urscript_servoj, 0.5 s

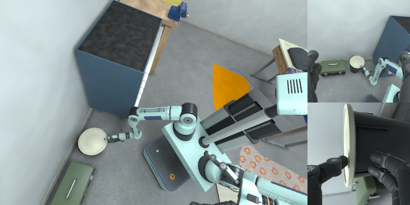R joints 47 103 -8 80 123 110 -48, 544 -467 264, 91 -34 -24, -23 8 -97, 40, tips 0 -32 177, 15 31 178, -15 31 178. L joints -53 -24 -15 115 -9 52 59, 390 49 1185, 45 -75 -48, -78 -59 19, 152, tips 0 92 177, 15 -91 178, -15 -91 178. Torso joints 289. Camera 670 -112 1732, -44 -29 -85, -82 52 25
servoj([0.8231, 1.7997, -0.1474, 1.4021, 2.1417, 1.9153, -0.8412]) # right
rq_move(187) # right
set_thumb([0.000, -0.032, 0.177]) # right
set_index([0.015, 0.031, 0.178]) # right
set_middle([-0.015, 0.031, 0.178]) # right
servoj([-0.9205, -0.4216, -0.2539, 2.0128, -0.1527, 0.9032, 1.0334]) # left
rq_move(0) # left
set_thumb([0.000, 0.092, 0.177]) # left
set_index([0.015, -0.091, 0.178]) # left
set_middle([-0.015, -0.091, 0.178]) # left
set_torso([0.289])

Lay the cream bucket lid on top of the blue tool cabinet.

servoj([0.8260, 1.8575, -0.1648, 1.3171, 2.0538, 2.0538, -0.8875]) # right
rq_move(191) # right
set_thumb([0.000, -0.030, 0.176]) # right
set_index([0.015, 0.030, 0.178]) # right
set_middle([-0.015, 0.030, 0.178]) # right
